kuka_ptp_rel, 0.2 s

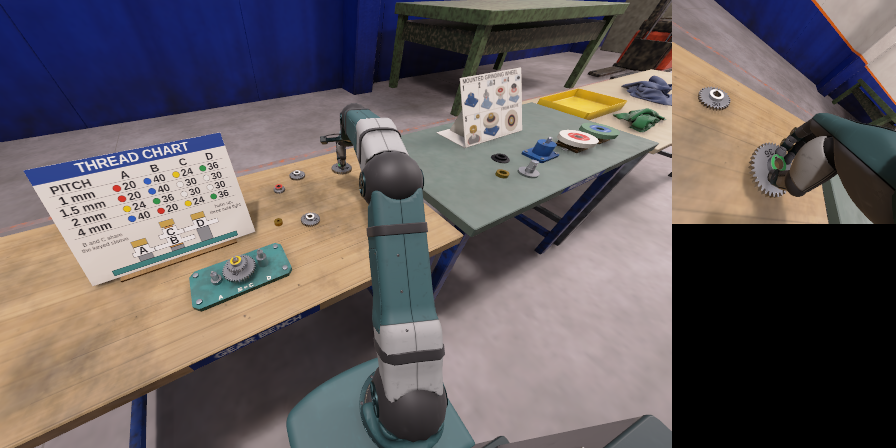R joints 16 39 63 41 0, 747 -181 974, 0 0 -100, 96 -28 0, 20, tips 15 31 123, 21 66 125, 4 65 124. Torso joints 491. Base. Camera 17 141 1446, 66 -27 -70, -38 -93 0

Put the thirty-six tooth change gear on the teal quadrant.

PTP_REL {A1 -1.91, A2 -6.66, A3 7.41, A4 -0.76, A5 -0.07}
GRIP(5.2)
